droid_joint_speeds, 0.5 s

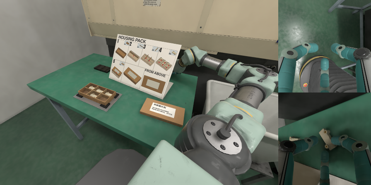R joints 95 105 -94 93 -123 62 7, 374 -738 33, 55 -32 -77, -67 38 -64, 31, tips 0 -23 147, 20 12 147, -20 12 147. L joints 91 81 -81 133 -118 79 -14, 430 310 70, 47 -27 -84, 57 -63 52, 31, tips 0 23 146, 20 -12 147, -20 -12 146. Torso joints 247. Base. Head -48 41. Camera 79 -64 441, 50 -56 -66, -74 -67 0

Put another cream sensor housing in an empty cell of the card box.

[-0.01, -0.01, -0.07, -0.01, 0.01, -0.10, 0.06, 0.90, 0.000, 0.008, -0.002, -0.011, -0.005, -0.003, 0.011, -0.007, -0.004, 0.00, 0.00, 0.00, 0.00, 0.00, 0.00, 0.00, 0.79, 0.000, 0.000, 0.000, 0.000, 0.000, 0.000, 0.000, 0.000, 0.000, 0.000, 0.000, 0.000, 0.000, 0.00, 0.00]
